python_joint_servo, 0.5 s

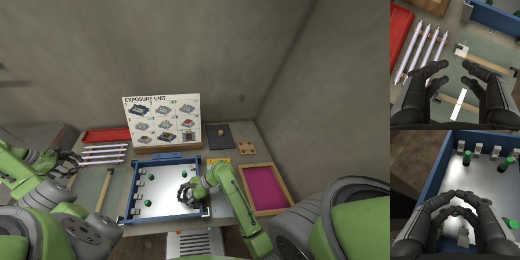R joints -18 -54 60 93 83 -116 47, 252 42 86, -17 68 -72, 97 25 1, 0, tips 18 -6 148, 18 8 148, -18 7 147, -18 -6 147. L joints 56 19 66 16 86 -152 35, 413 542 170, 15 -40 -91, -93 -36 0, 25, tips 18 21 146, 18 -20 146, -18 -20 146, -18 20 146. Torso joints 749. Base. Camera 107 -4 770, 63 -5 -78, -8 -100 0
right.servo_j([-0.307, -0.943, 1.052, 1.624, 1.446, -2.018, 0.814])
right.gripper.move(0.000)
right.move_thumb(0.018, -0.006, 0.148)
right.move_index(0.018, 0.008, 0.148)
right.move_middle(-0.018, 0.007, 0.147)
right.move_ring(-0.018, -0.006, 0.147)
left.servo_j([0.986, 0.330, 1.153, 0.276, 1.495, -2.649, 0.608])
left.gripper.move(0.025)
left.move_thumb(0.018, 0.021, 0.146)
left.move_index(0.018, -0.020, 0.146)
left.move_middle(-0.018, -0.020, 0.146)
left.move_ring(-0.018, 0.020, 0.146)
torso.move(0.749)
base.move(0.000, 0.000, 0.000)

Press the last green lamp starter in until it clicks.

right.servo_j([-0.300, -0.925, 1.014, 1.601, 1.425, -1.985, 0.765])
right.move_thumb(0.018, 0.000, 0.145)
right.move_index(0.018, 0.001, 0.144)
right.move_middle(-0.018, 0.003, 0.144)
right.move_ring(-0.018, -0.001, 0.144)
left.servo_j([0.983, 0.335, 1.148, 0.276, 1.492, -2.647, 0.609])
left.move_index(0.018, -0.021, 0.146)
left.move_middle(-0.018, -0.021, 0.146)
left.move_ring(-0.018, 0.021, 0.146)
torso.move(0.748)
